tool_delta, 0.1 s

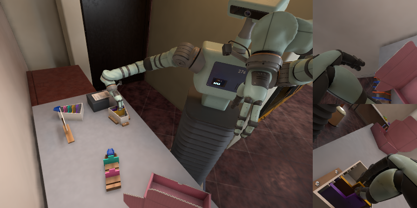R -153 619 728, 10 99 -13, 59 -17 -79, 4, tips 12 33 104, 18 49 105, 3 49 105. L 222 219 265, 0 100 0, 27 0 96, 81, tips 13 10 103, 18 -89 104, 3 -90 105. Base. Camera 693, 8 61 79, 99 -13 0

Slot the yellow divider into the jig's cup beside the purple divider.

R500499501500500500511t500493500i500503500m500503500 L501500500 B500500500
